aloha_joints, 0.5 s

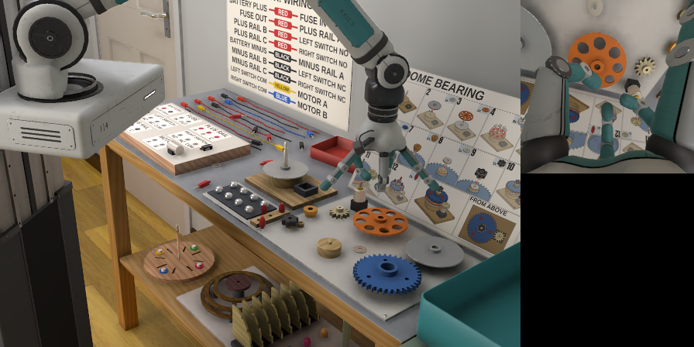R joints -28 54 84 0 42 -79, 601 285 98, 0 0 -100, -28 96 0, 35, tips 0 -25 133, 113 -37 129, 15 21 132, -15 21 133, -113 -37 129. Torso joints 815. Base. Camera 686 -938 682, -24 87 -42, 96 27 0
[-0.481, 0.948, 1.458, 0.008, 0.734, -1.377, 0.22, 0.000, -0.025, 0.133, 0.113, -0.037, 0.129, 0.015, 0.021, 0.132, -0.015, 0.021, 0.133, -0.113, -0.037, 0.129, 0.815, 0.000, 0.000, 0.000]

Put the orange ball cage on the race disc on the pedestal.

[-0.453, 1.041, 1.391, 0.002, 0.704, -1.400, 0.22, 0.000, -0.025, 0.133, 0.113, -0.037, 0.129, 0.015, 0.021, 0.132, -0.014, 0.020, 0.133, -0.113, -0.037, 0.129, 0.815, 0.000, 0.000, 0.000]
